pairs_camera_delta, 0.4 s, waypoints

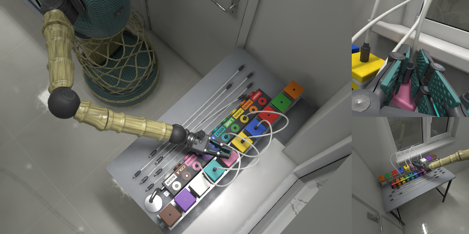R 215 152 1465, 93 34 -14, -36 89 -29, 14. Base. Camera 1630, -2 -32 -95

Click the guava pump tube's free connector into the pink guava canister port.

position x=+1 y=+6 z=+15 rotation rx=+0.7 ry=-1.3 rz=+0.4 grip=-14
